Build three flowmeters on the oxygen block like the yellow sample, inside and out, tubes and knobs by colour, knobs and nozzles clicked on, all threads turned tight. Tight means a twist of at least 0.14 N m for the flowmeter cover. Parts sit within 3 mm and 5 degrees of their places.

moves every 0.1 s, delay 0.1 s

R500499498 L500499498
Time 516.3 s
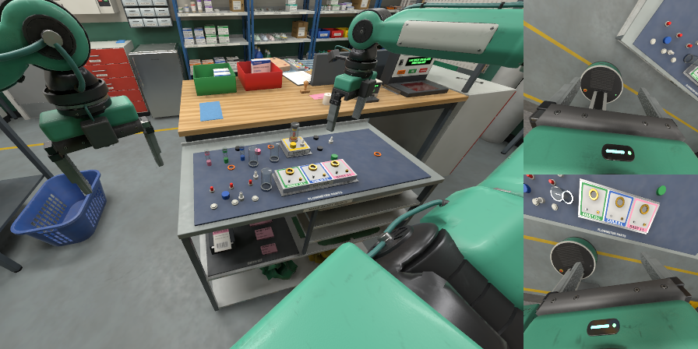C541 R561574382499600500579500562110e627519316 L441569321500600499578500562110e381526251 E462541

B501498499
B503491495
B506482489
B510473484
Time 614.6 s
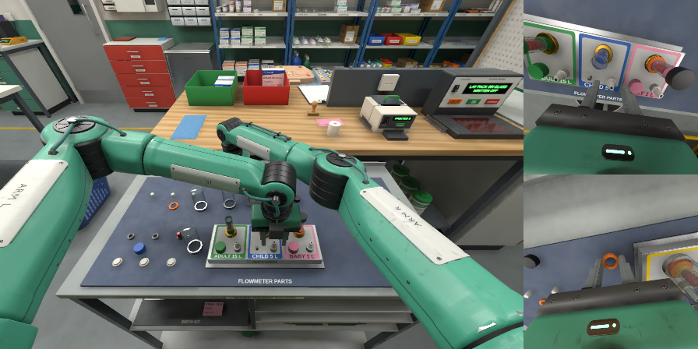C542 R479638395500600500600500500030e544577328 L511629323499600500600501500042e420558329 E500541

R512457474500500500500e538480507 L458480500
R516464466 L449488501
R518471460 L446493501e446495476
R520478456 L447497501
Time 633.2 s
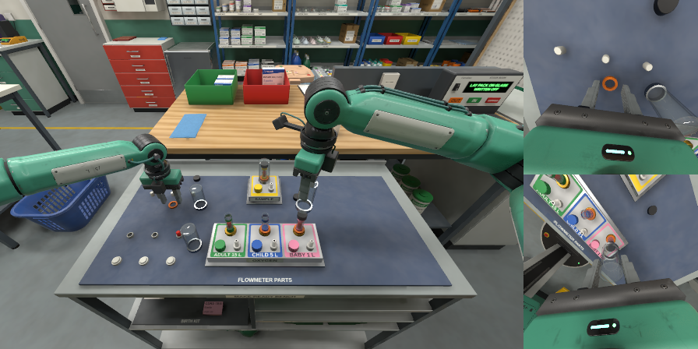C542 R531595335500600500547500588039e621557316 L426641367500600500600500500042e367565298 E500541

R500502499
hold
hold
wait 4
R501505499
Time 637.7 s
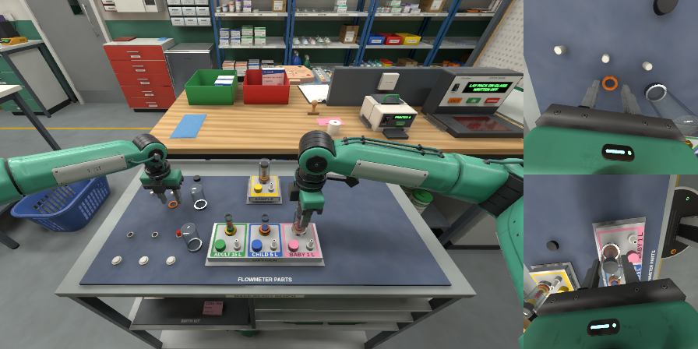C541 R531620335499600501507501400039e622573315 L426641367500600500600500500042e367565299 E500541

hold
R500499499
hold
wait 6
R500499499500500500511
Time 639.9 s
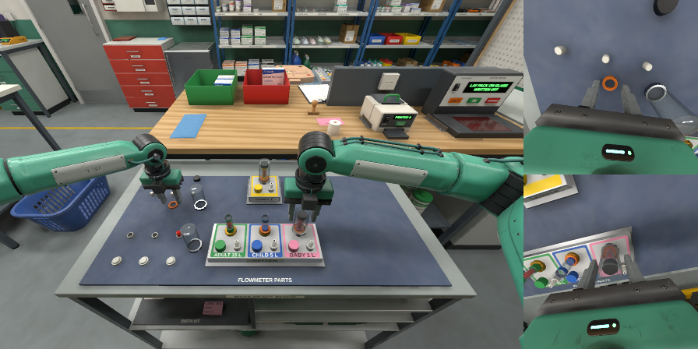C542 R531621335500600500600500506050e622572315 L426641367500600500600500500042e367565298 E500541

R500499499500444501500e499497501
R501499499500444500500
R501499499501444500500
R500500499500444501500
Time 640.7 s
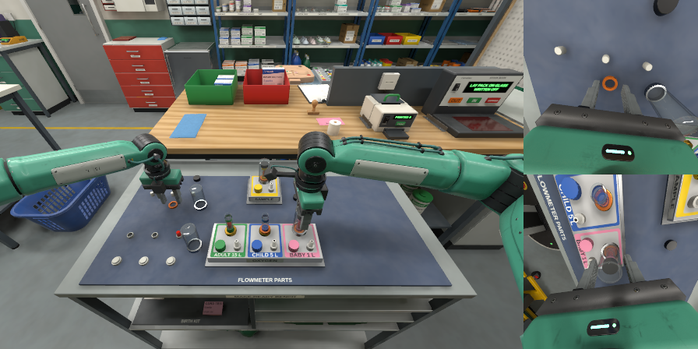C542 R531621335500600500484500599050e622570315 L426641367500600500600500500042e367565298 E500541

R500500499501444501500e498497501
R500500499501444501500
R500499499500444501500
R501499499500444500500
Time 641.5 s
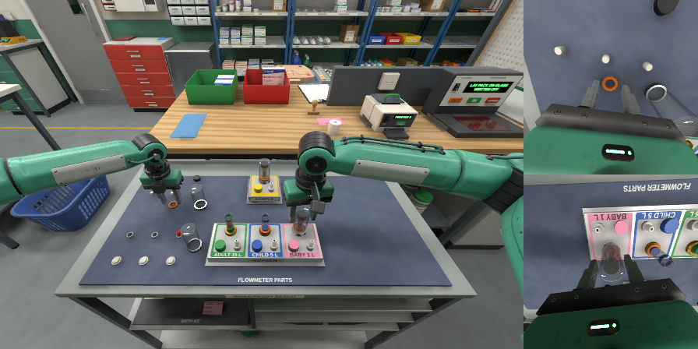C542 R531621335500600500403500475050e622569315 L426641367500600500600500500042e367565298 E500541

R500500499500444501500e498499501
R500499499500447501500
R501499499501465501500
R501499499501486500500
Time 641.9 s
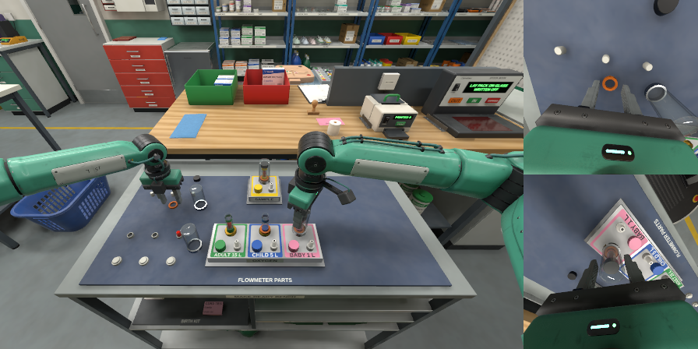C542 R531621335500600500452500412050e622569315 L426642367500600500600500500042e367565298 E500541

hold
hold
R500500499
hold
hold
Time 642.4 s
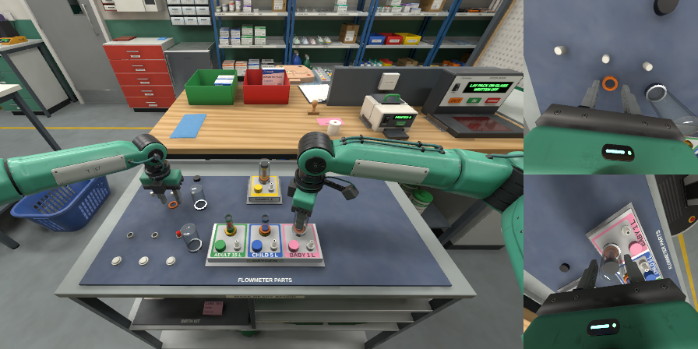C542 R531621335500600500463500407050e622569315 L426642367500600500600500500042e367565298 E500541

R500500499
hold
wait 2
R500499499500523500485
R500499499500546500500e498499501
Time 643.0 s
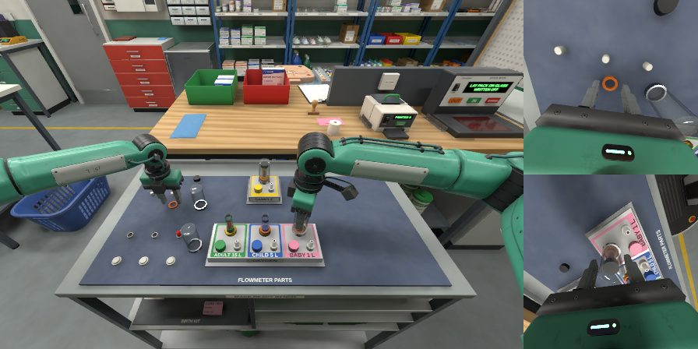C542 R531621335500600500463500407050e622569315 L426642367500600500600500500042e367565298 E500541

R501500499500555499500
R501500500500556499500
R501500500500556499493
R501500500500556499504
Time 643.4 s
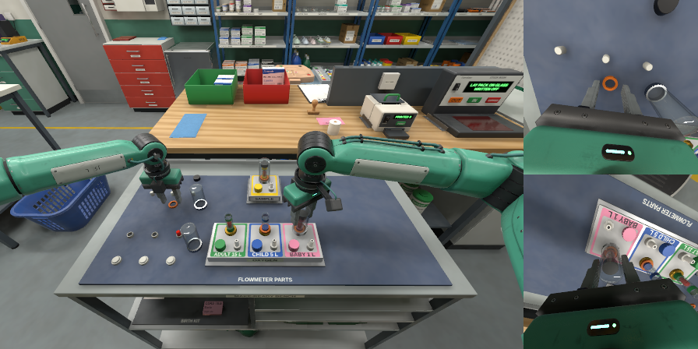C541 R531621335500600500410500457040e622569315 L426641367500600500600500500042e367565298 E500541

R501500500500556499500e498499501
R501500500500556499500
R501500500500556499500
R501500499499556498500
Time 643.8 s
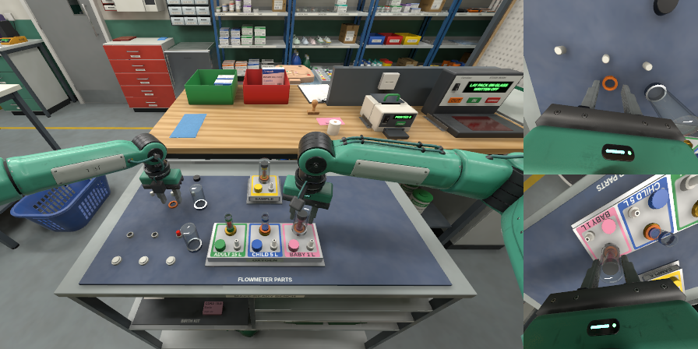C541 R531621335499600500407499537040e622569315 L426641367500600500600500500042e367565298 E500541

R501500499499556498500e497500502
R501500500499556499500
R501500500499557499500
R501500500499557499500
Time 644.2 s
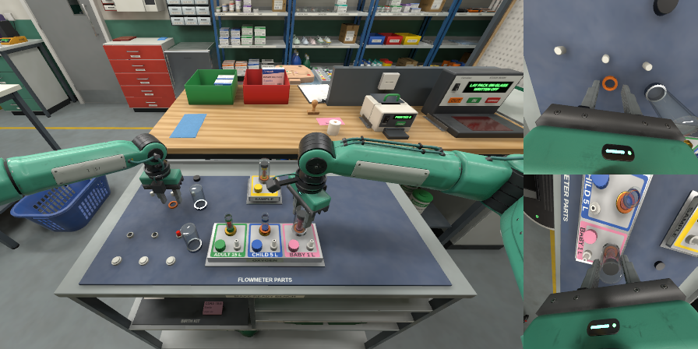C541 R531621335499600501465499594040e622570315 L426641367500600500600500500042e367565298 E500541

R500500500498556499500e496502502
R500500500498556499500
R500500500498556499500
R500500500498556499500e497501502
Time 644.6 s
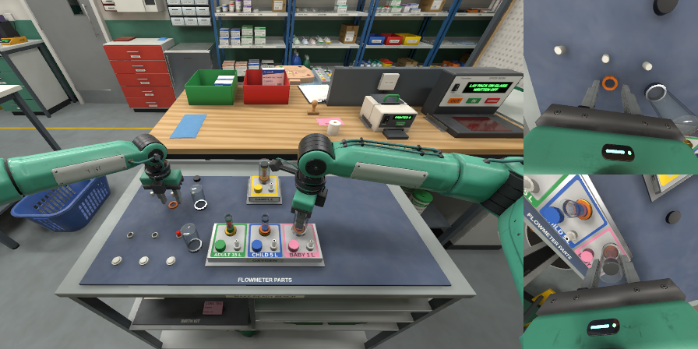C541 R531622335499600501547499588040e622572315 L426642367500600500600500500042e367565298 E500541

R501500500499556499500
R501500500499556499500
R501500500499556499500
R501500500499556499500e498501501
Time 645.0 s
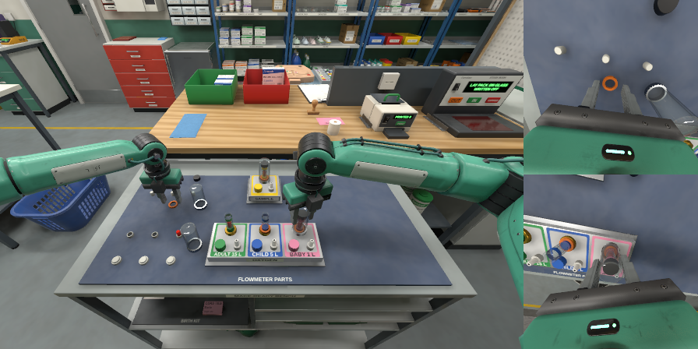C541 R531621335500600501597500525040e622572315 L426641367500600500600500500042e367565298 E500541

R501500500499556499500
R501500500499554499500
R501500500499541499500
R501500500499527499500
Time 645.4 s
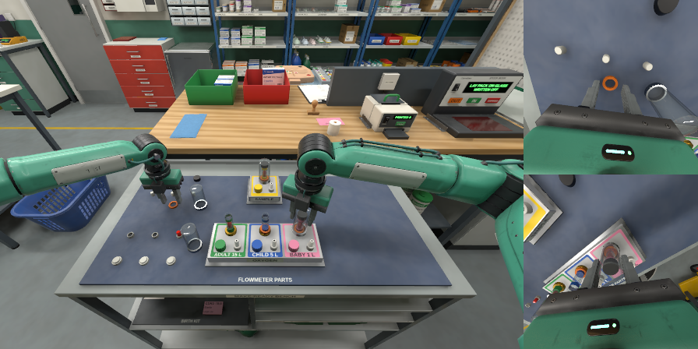C541 R531621335500600501584501446040e622573315 L426641367500600500600500500042e367565298 E500541

R501500500499520499500
R501500500499518499500
R501500500499518499500e500497501
R501500500499521499500
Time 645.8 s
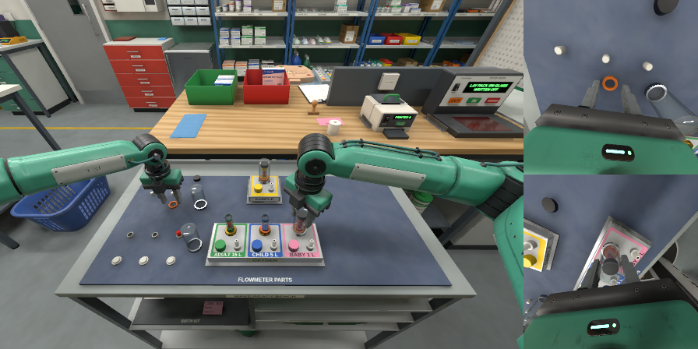C541 R531621335499600501561501421040e622574315 L426641367500600500600500500042e367565298 E500541

R501500500499534499500
R501500500499544499500
R501500500499531499500
R501500500499512499500
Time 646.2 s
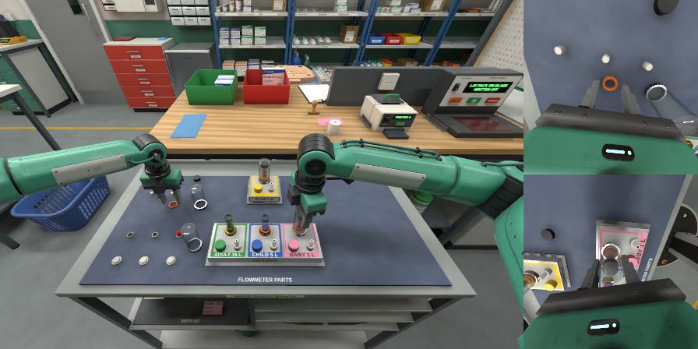C541 R531621335499600501518501402040e622574315 L426641367500600500600500500042e367565298 E500541

hold
hold
R501499499500500500500
hold
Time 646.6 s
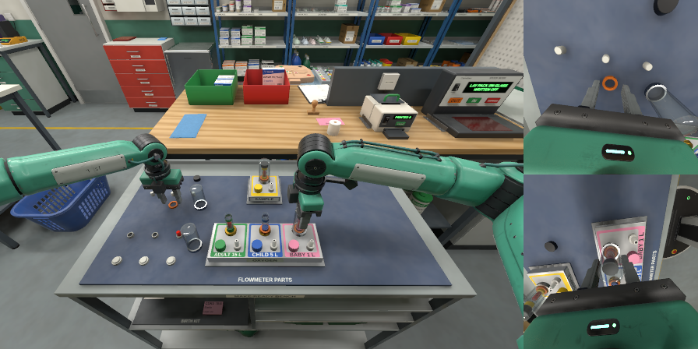C541 R531622335499600501507501400040e622575315 L426641367500600500600500500042e367565298 E500541

hold
hold
R500499499500500500511
hold
hold
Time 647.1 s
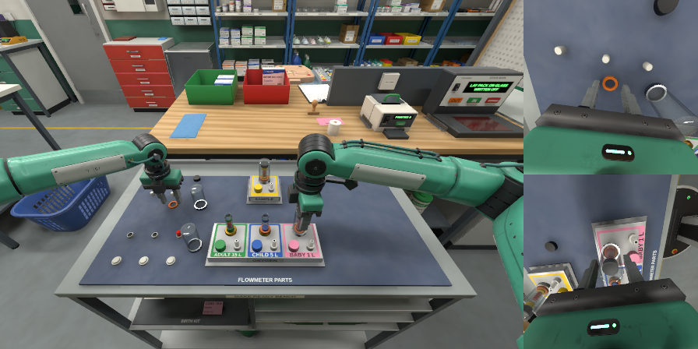C542 R531621335499600501506501400051e622574315 L426641367500600500600500500042e367565298 E500541

hold
R501500499500498500500
R501500499499480500500
R501500499499459500500
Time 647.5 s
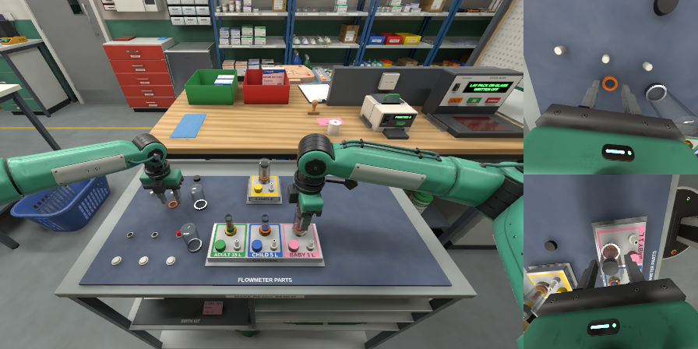C542 R531622335499600501511501401051e622574315 L426641367500600500600500500042e367565298 E500541

R501499499500447500500
R501499499500444500500e499497501
R501499499500444501500
R500499499500444501500
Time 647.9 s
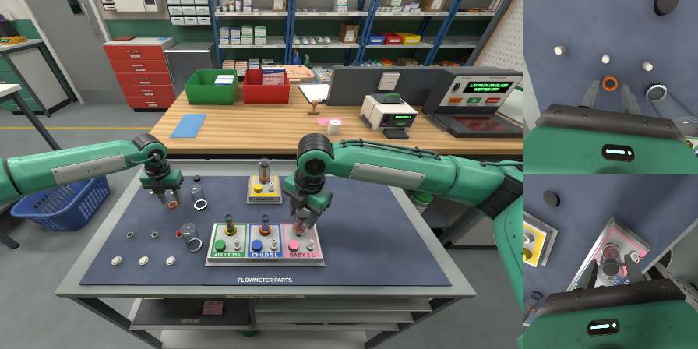C542 R531622335500600500577500437051e622574315 L426641367500600500600500500042e367565298 E500541

R500499499500444501500e499496501
R500499499500444500500
R501499499500444500500
R501499499500444501500
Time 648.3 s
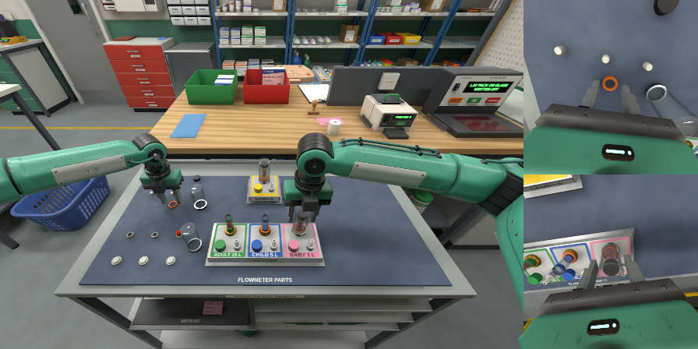C542 R531621335500600500599500515051e622572315 L426641367500600500600500500042e367565298 E500541

R501499499500444501500e500498500
R500500499500444501500
R500500499500444501500
R501500499500444501500e500499500
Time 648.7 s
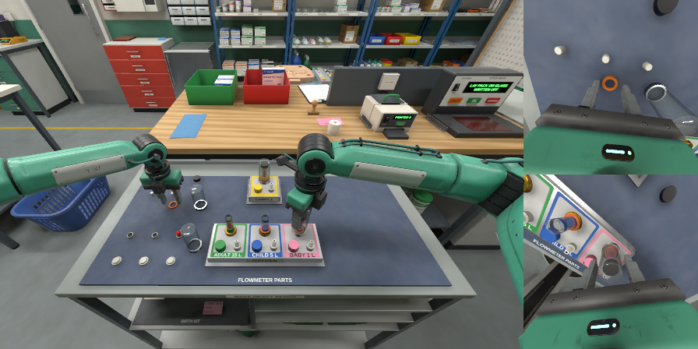C541 R531622335500600500555500583051e622572315 L426642367500600500600500500042e367565298 E500541

R501499499501444501500
R501499499501444501500
R500499499500444500500e500498501
R500499499500444500500
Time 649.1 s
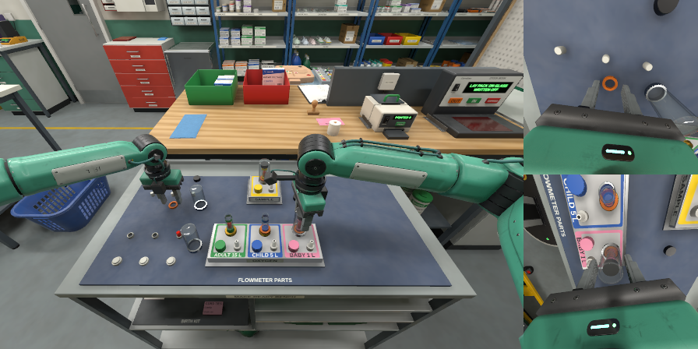C542 R531622335500600500476500597051e622572315 L426642367500600500600500500042e367565298 E500541

R500499499500444501500
R501499499500444501500e501497500
R501499499501444501500
R500499499501444501500
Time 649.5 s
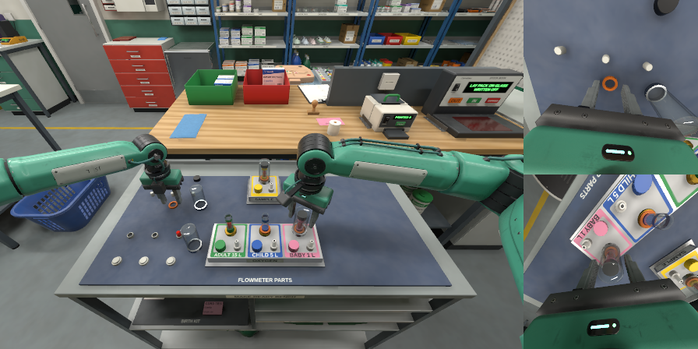C542 R531622335500600500412500547051e622570315 L426641367500600500600500500042e367565298 E500541

R500499499500444501500
R501499499500444500500
R501499499500444501500e500497500
R500499499500444501500
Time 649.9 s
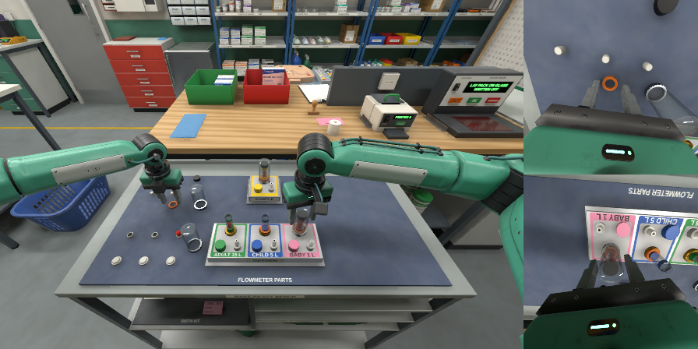C542 R531622335500600500406500466051e622570315 L426641367500600500600500500042e367565298 E500541

R500499499500444501500
R500500499500445501500
R501499500500462501500
R501499499
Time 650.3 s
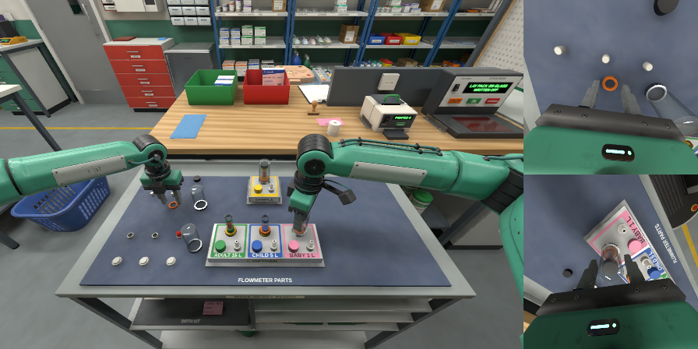C542 R531622335500600500459500409051e622570315 L426642367500600500600500500042e367566298 E500541

R501499499501497500500
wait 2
R500500499
hold
R500499499500509500485e499498501
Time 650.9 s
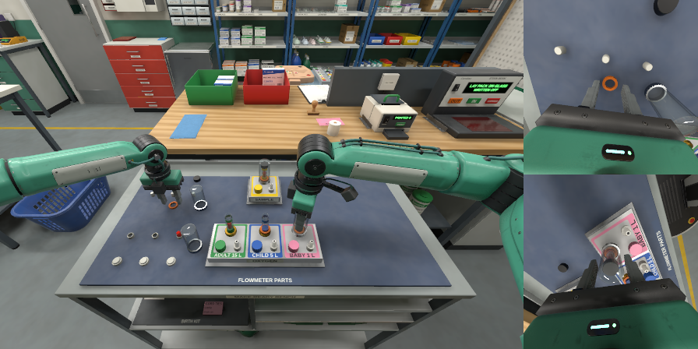C542 R531622335500600500465500406051e622570315 L426642367500600500600500500042e367566298 E500541

R501499499500530500500
R501499499500548500500
R501499499500555499500e498502501
R501499499500556499500
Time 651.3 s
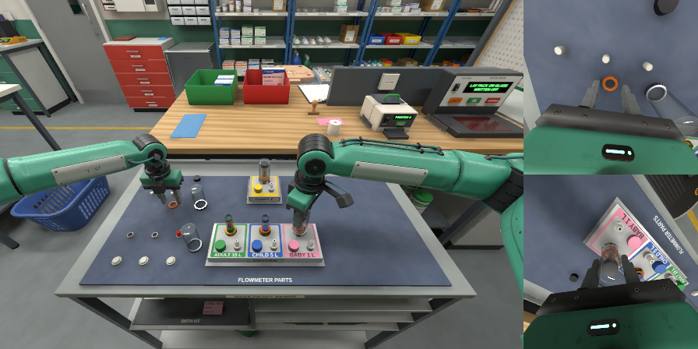C542 R531622335500600500431500427040e622570315 L426641367500600500600500500042e367565298 E500541

R501499499500557499494e498501501
R501499499500557499500
R501499499500556499500e498501501
R501499499499556499500
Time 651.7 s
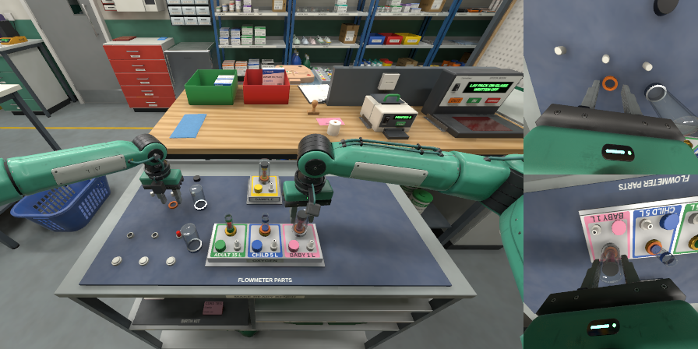C542 R531622335499600500401499513040e622571315 L426641367500600500600500500042e367565298 E500541

R501499499499556499500
R501499499499556499500e499499501
R500499499499556499500
R500499499499556499500
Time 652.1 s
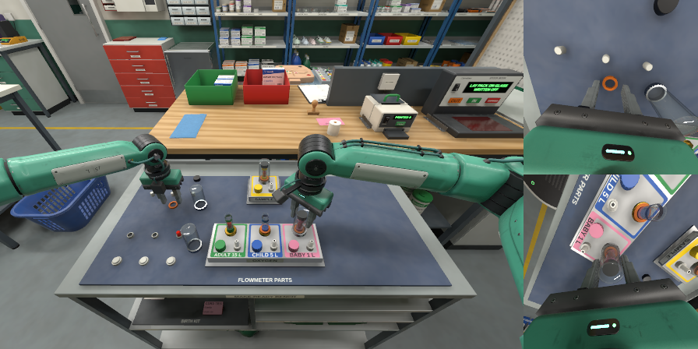C541 R531622335499600501435499576040e622571315 L426641367500600500600500500042e367565298 E500541

R500499499499556499500
R500499499498556499500
R500499499498556499500e499501501
R500499499498557499500
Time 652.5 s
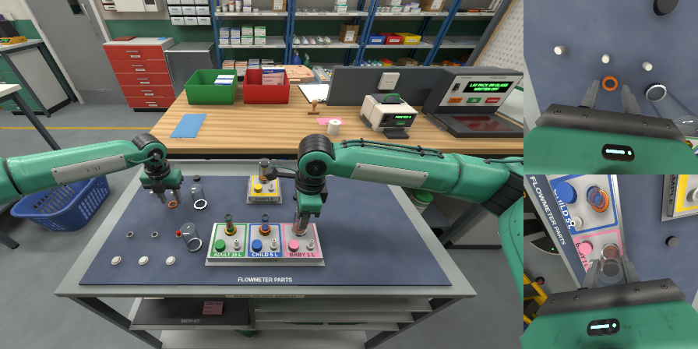C541 R531622335499600501512499599040e622572315 L426641367500600500600500500042e367565298 E500541

R500499499498557499500
R500499499498556499500e497502502
R500499499498556500500
R500499499499556500500
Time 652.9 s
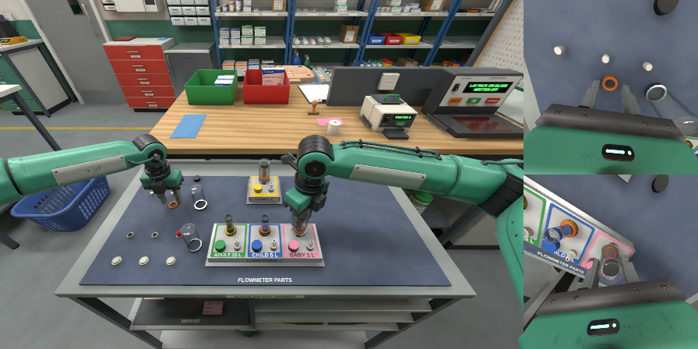C541 R531622335500600501582499557040e622572315 L426641367500600500600500500042e367565298 E500541

R501500499499556500500
R501500499499556500500e499502500
R501500499499556500500
R501500499499556500500
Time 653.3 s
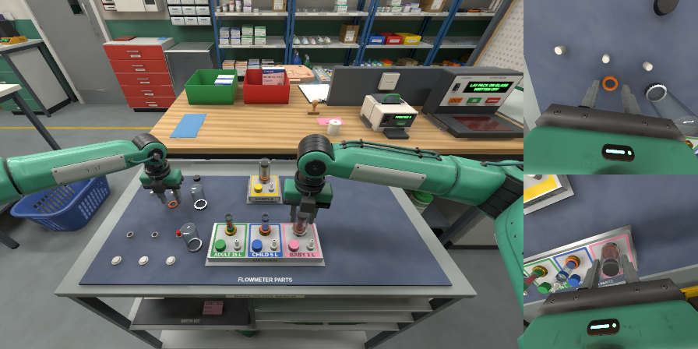C541 R531622335500600501598500478040e622574315 L426641367500600500600500500042e367565298 E500541

R501500499499557499500e498503501
R501500499499557499500
R501500499499556499500
R501500499499547500500
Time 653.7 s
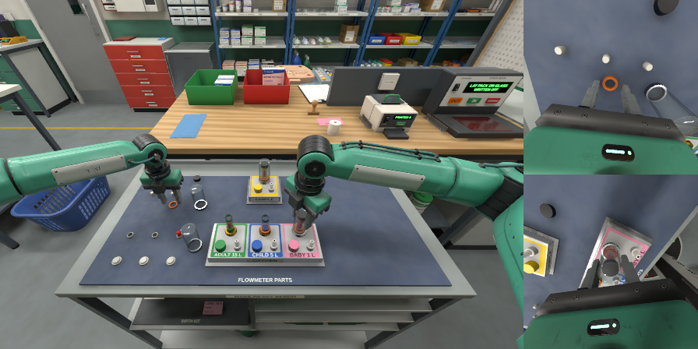C541 R531622335500600501549501413040e622575315 L426642367500600500600500500042e367565298 E500541

R501499499499526500500
hold
R501499499499501500500
Re499497501
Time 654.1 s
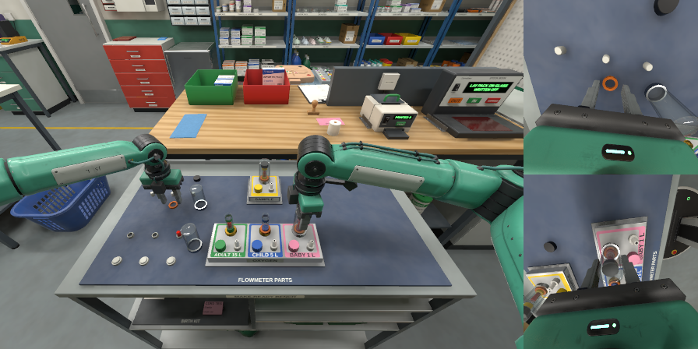C541 R531622335500600501507501400040e622576315 L426642367500600500600500500042e367565298 E500541

hold
hold
R501499499499500500511
hold
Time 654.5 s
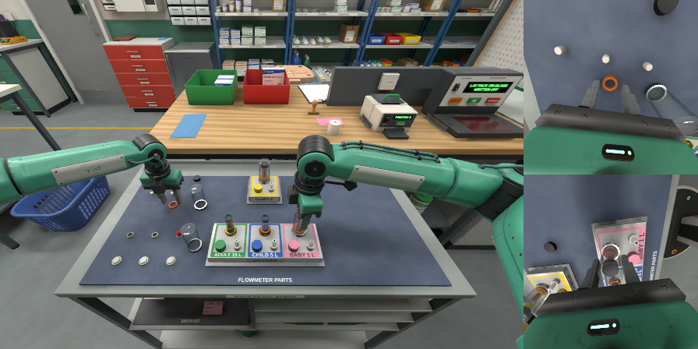C541 R531622335500600501507501400040e622575315 L426641367500600500600500500042e367565298 E500541

hold
hold
R500500499499491500500
R500500499500470500500
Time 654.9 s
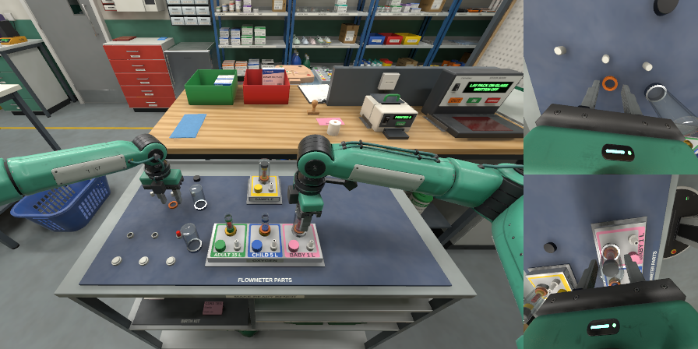C542 R531622335500600500506500400051e622575315 L426641367500600500600500500042e367565298 E500541

R501499499500453501500
R501499499500446501500e501497500
R501499499500445501500
R500499499500445500500
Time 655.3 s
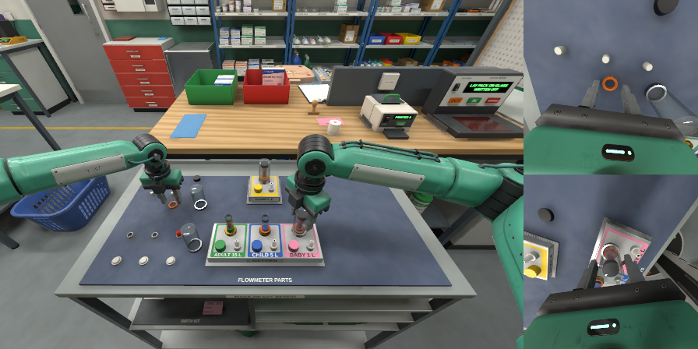C542 R531622335500600500569500428051e622574315 L426641367500600500600500500042e367565298 E500541

R500499499500445501500
R500499499500445501500e499495501
R501499498500445501500
R500499498500445501500
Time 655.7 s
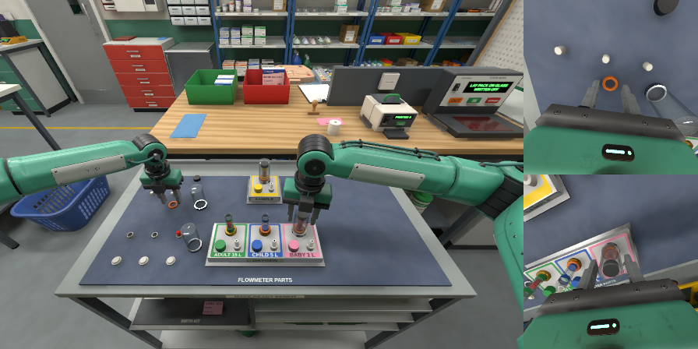C542 R531622335500600500600500491051e622573315 L426641367500600500600500500042e367565298 E500541

R500500499500445501500
R500499500501445501500
R501499499501445501500e500497500
R501499499500445500500
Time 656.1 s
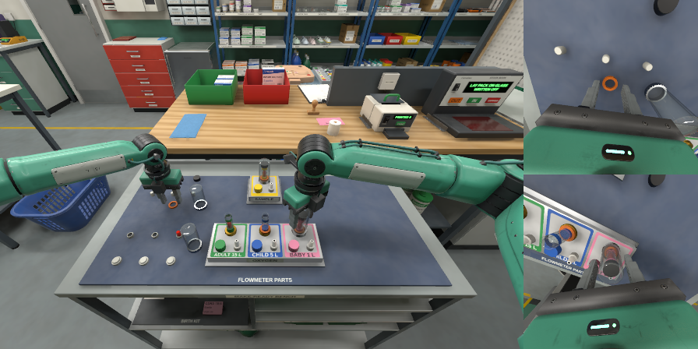C542 R531622335500600500575500567051e622573315 L426641367500600500600500500042e367565298 E500541

R501499499500445500500
R500499499500445501500e498498501
R500499499500445501500
R501499499500445501500
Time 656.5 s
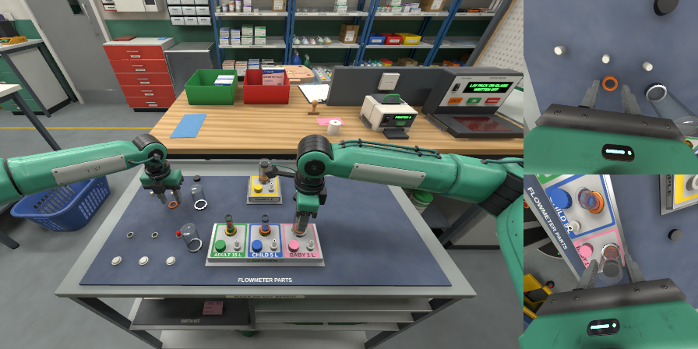C542 R531622335500600500502500600051e622572315 L426642367500600500600500500042e367565298 E500541

R501500499501445501500e500498500
R501500499501445501500
R500499499500445501500
R500499499500445500500
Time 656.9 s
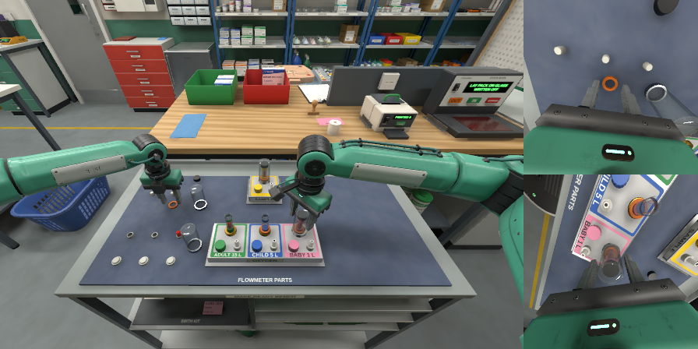C542 R531622335500600500428500570051e622571315 L426641367500600500600500500042e367565298 E500541

R500499499500445500500e500498501
R501499499500445501500
R501499499500445501500
R500499499500445501500e499497501
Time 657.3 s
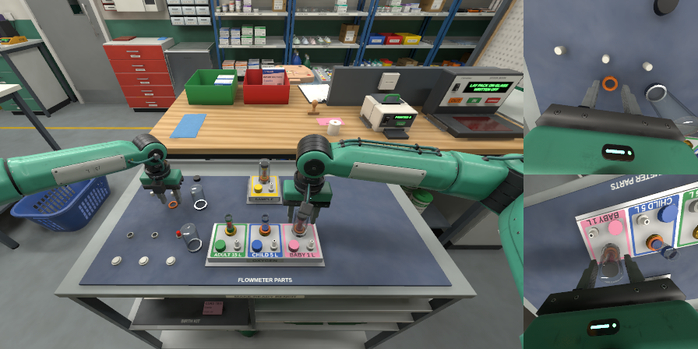C542 R531622335500600500400500495051e622570315 L426641367500600500600500500042e367565298 E500541

R500499499500445501500
R500499500501445501500
R501500499500453501500
R501499499500474501500
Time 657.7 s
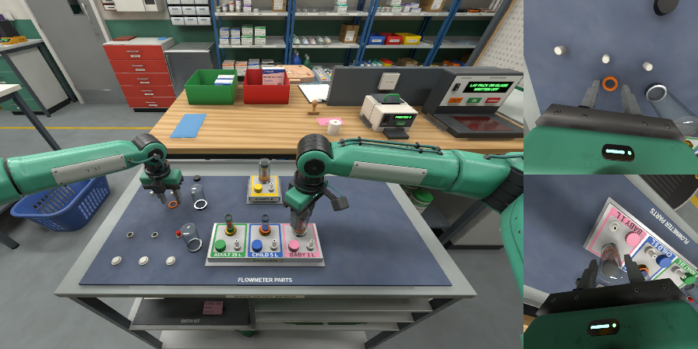C542 R531622335500600500435500424051e622569315 L426641367500600500600500500042e367565298 E500541

R501499499
hold
hold
R500499499500523499485e500497501 L500503499500500500504
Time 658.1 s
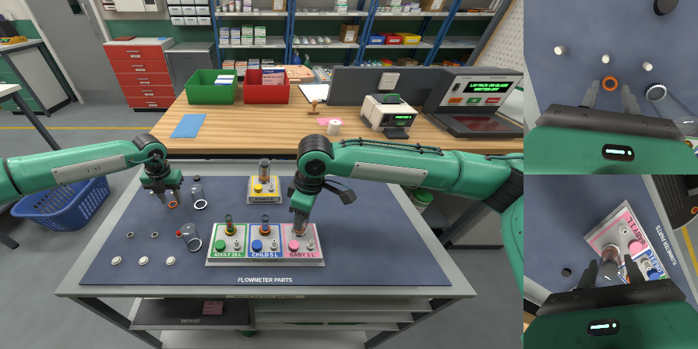C542 R531622335500600500454500411051e622570315 L426641367500600500600500500042e367565298 E500541

R500499499500546499500 L500508499
R500500499500555499500 L500510499
R500500499500556499500 L500508499
R500500499500556499493e498501501 L500504499
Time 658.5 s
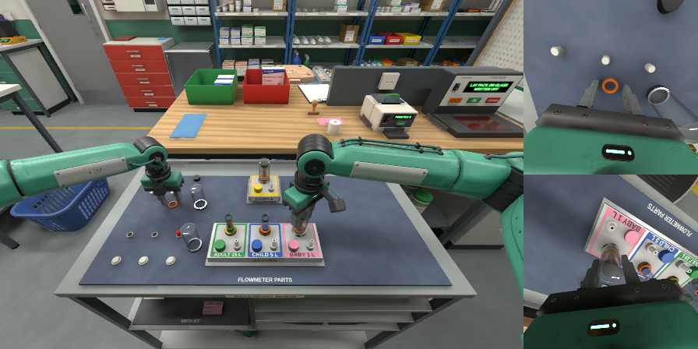C542 R531622335500600500415500447040e622569315 L426644367500600500600500500046e367566298 E500541

R500500499500556499504
R500500499500556499500
R501500499500556499500
R501500499500556499500e498500501
